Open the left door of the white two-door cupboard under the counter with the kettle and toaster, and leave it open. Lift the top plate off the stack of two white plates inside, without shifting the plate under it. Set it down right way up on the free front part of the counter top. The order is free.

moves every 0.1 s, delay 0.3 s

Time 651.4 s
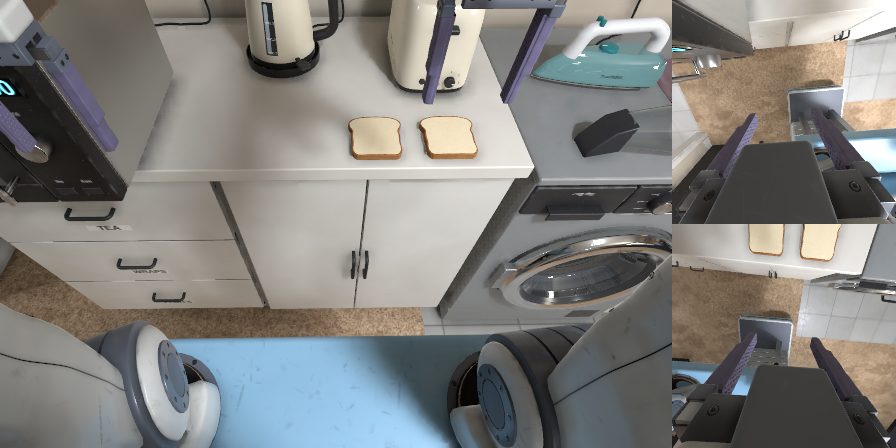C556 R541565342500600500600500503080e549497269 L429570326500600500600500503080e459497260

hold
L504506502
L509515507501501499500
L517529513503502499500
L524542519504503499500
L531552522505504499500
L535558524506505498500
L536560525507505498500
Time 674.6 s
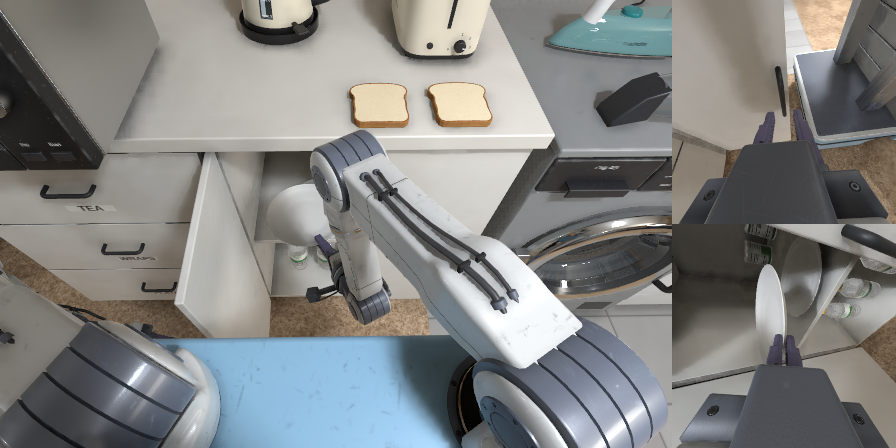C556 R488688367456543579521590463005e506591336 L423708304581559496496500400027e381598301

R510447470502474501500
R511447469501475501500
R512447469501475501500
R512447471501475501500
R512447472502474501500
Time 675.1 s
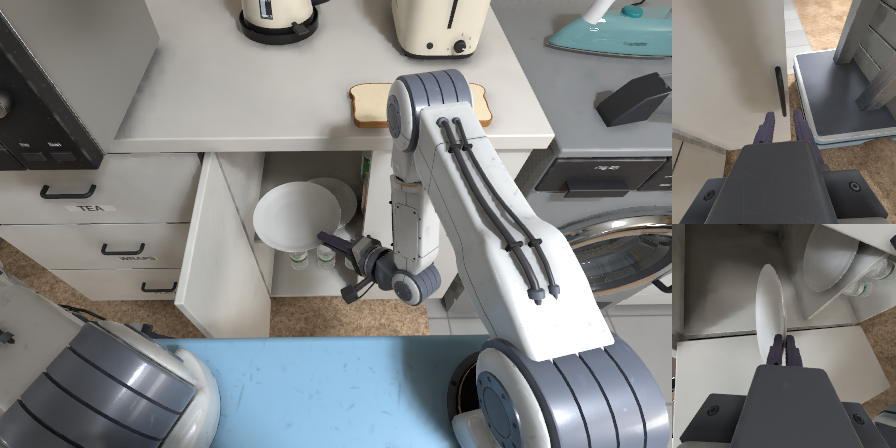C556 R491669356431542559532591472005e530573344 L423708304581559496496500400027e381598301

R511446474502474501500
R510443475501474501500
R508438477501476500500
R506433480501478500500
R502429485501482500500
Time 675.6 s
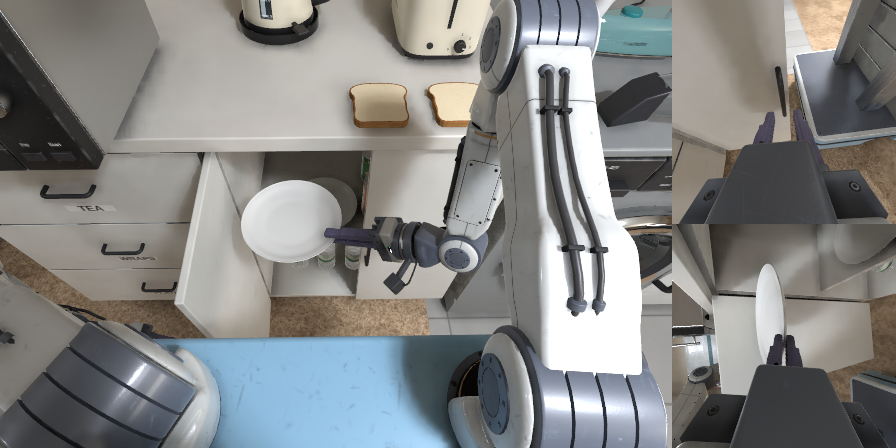C556 R495648345415542532539591485005e551550339 L423708304581559496496500400027e381598301

R498427491500488500500
R492427501500495500500
R487430513500504501500
R482439526501512501500
R479454537501518501500
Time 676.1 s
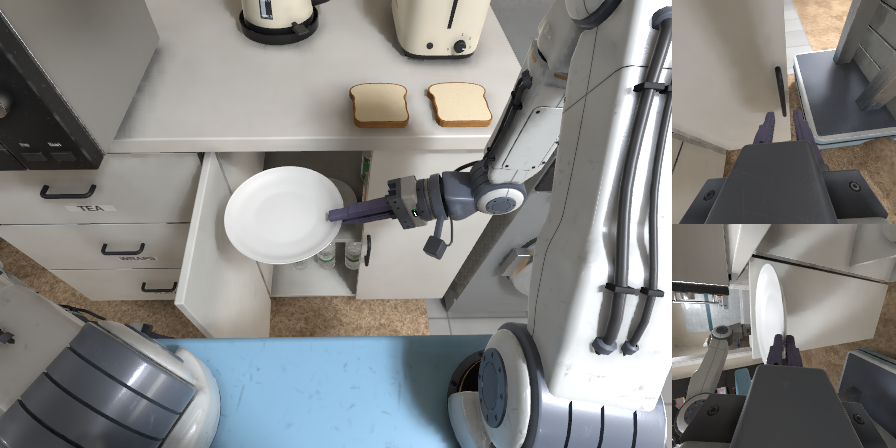C556 R497622338410543506543590498005e553523320 L423708304581559496496500400027e381598301

R478469545500522501500
R478481549500524502500
R479489550500525502500
R479495551501526501500
R480499551501526501500
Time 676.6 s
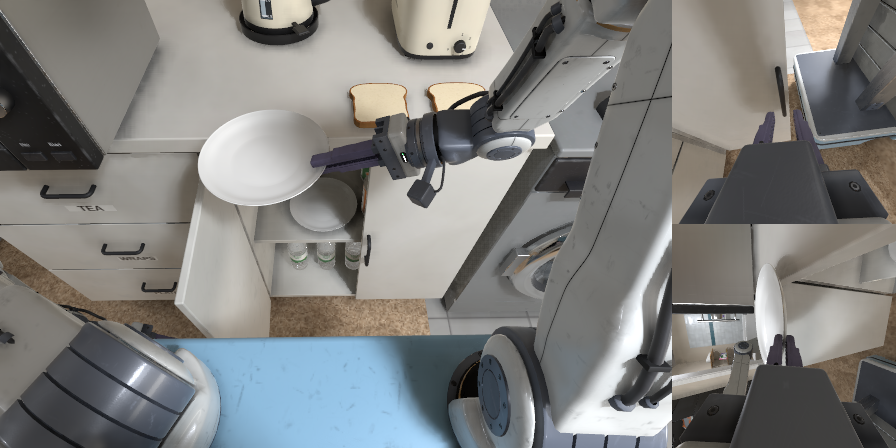C556 R490600347412544520543590491005e545508300 L423708304581559496496500400027e381598301

R480501551501525500500
R481507551500524501500
R481513550500523501500
R485521543500519501500
R490525531501513500500
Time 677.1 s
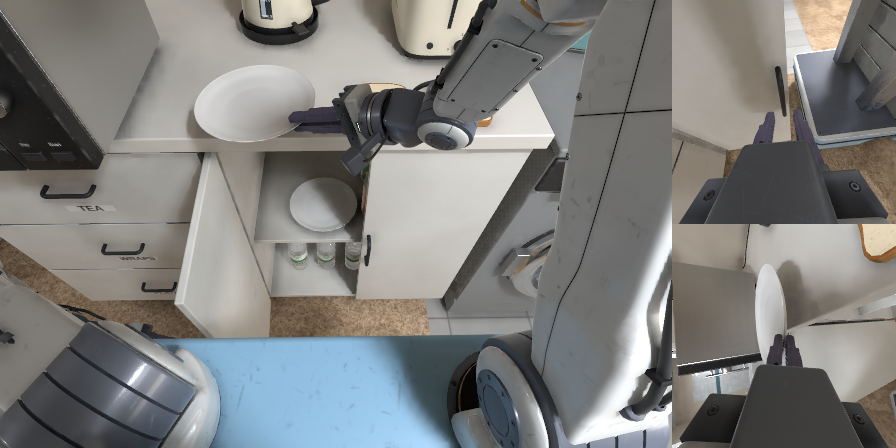C556 R482598368425544549537590477005e537508299 L423708304581559496496500400027e381598301

R495524518501507500500
R498520509
R500513504
hold
hold
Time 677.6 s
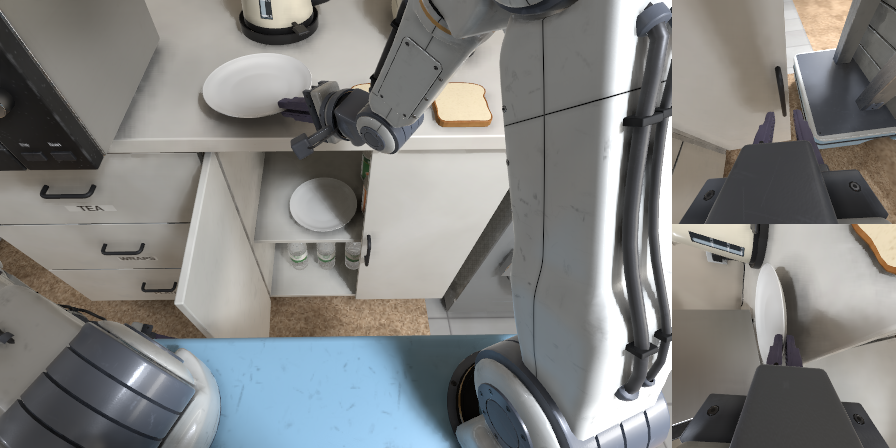C556 R476605383439544566530590468005e528514307 L423708304581559496496500400027e381598301

hold
hold
R500500500500500501514
R500500500499500501509
R500500500
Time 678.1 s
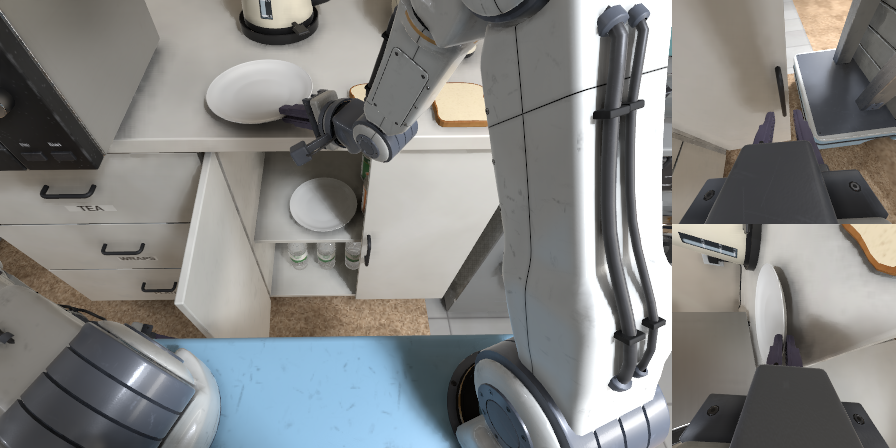C556 R476609384439544566530590468005e527516310 L423708304581559496496500400027e381598301

hold
R503499497
R509498491
R518492485
R528484482
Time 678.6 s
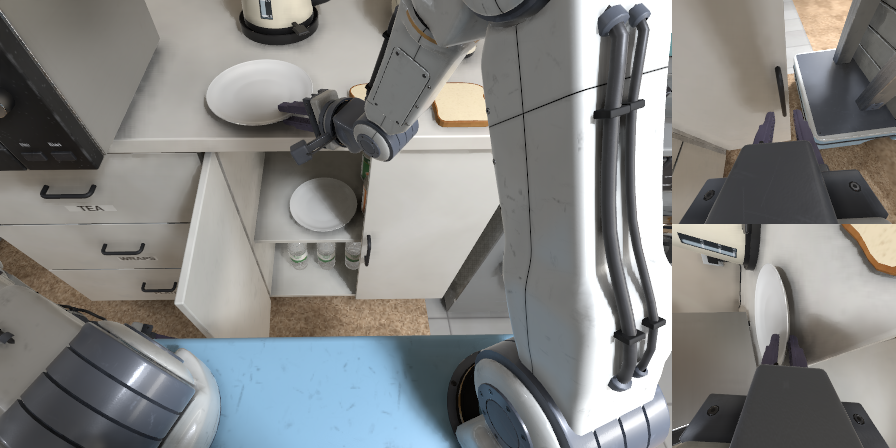C556 R476609384439544566529590467014e527516310 L423708304581559496496500400027e381598301

R535477483500500499527
R539471486
R537471490
R532474493500500500500
R522481495
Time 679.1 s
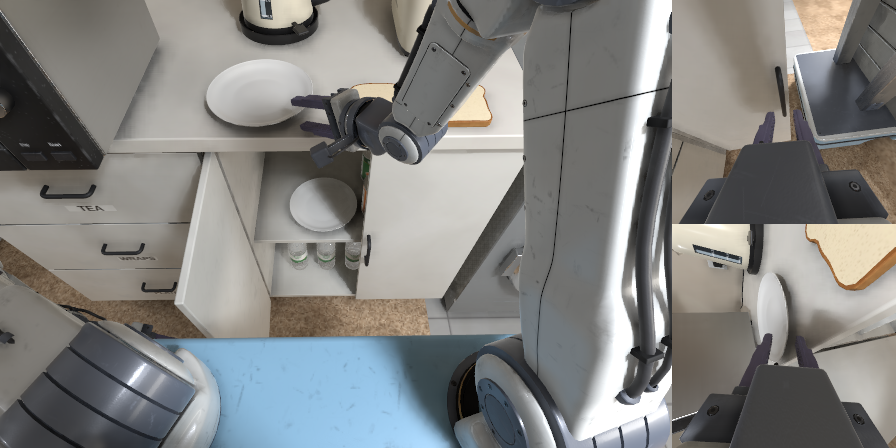C556 R485604379439544566529590467041e532511305 L423708304581559496496500400027e381598301

R513489497
hold
hold
hold
hold
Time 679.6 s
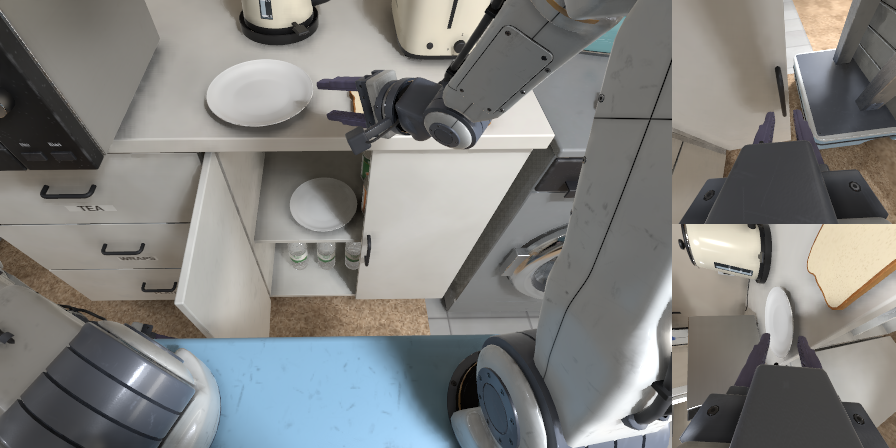C556 R495595376439544566530590467041e540506295 L423708304581559496496500400027e381598301

hold
hold
hold
hold
hold
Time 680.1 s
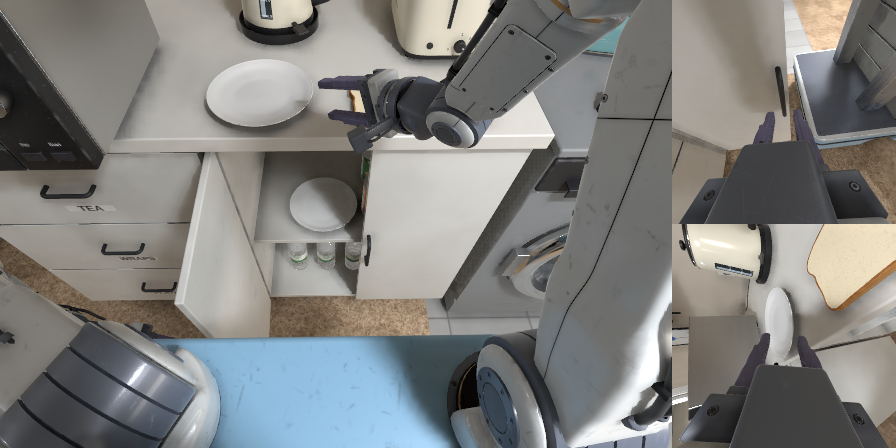C556 R495595376439544566530590467041e540505294 L423708304581559496496500400027e381598301

hold
hold
hold
hold
hold
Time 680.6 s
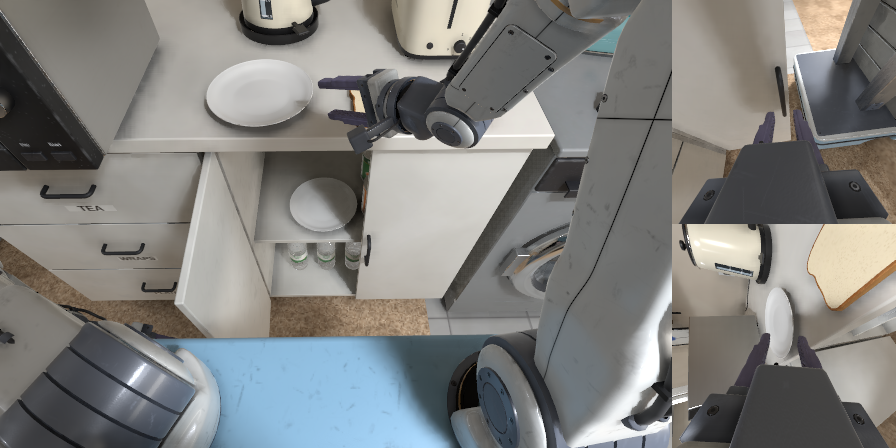C556 R495595376439544566530590467041e540505294 L423708304581559496496500400027e381598301

done
